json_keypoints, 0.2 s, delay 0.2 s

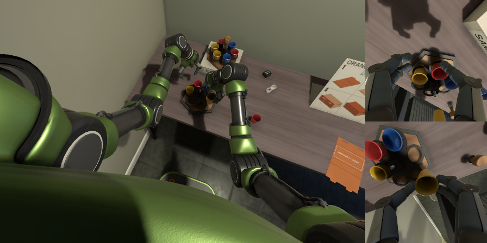R 561 41 976, -2 -3 -100, -34 -94 4, 37, tips 0 -27 145, 12 28 146, -12 26 147. L 685 199 932, -1 2 -100, 57 -82 -2, 56, tips 0 37 146, 12 -36 147, -12 -36 146. Base. Camera 90 21 1717, 37 13 -92, 34 -94 0
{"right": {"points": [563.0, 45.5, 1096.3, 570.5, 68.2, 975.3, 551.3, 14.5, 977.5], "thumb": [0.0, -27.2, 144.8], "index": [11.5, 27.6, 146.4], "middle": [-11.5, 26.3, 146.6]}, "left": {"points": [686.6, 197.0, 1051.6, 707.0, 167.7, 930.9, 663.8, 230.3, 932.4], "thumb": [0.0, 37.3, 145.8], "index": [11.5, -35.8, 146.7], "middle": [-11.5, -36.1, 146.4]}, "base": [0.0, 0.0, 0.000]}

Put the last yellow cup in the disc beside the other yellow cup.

{"right": {"points": [567.0, 141.1, 1066.3, 572.4, 157.6, 945.7, 558.1, 117.7, 947.1], "thumb": [0.0, -18.2, 142.4], "index": [11.5, 19.8, 144.9], "middle": [-11.5, 19.2, 145.2]}, "left": {"points": [686.6, 197.1, 1051.5, 707.1, 167.7, 930.8, 663.6, 230.7, 932.3], "thumb": [0.0, 38.2, 145.8], "index": [11.5, -36.2, 146.7], "middle": [-11.5, -36.2, 146.3]}}
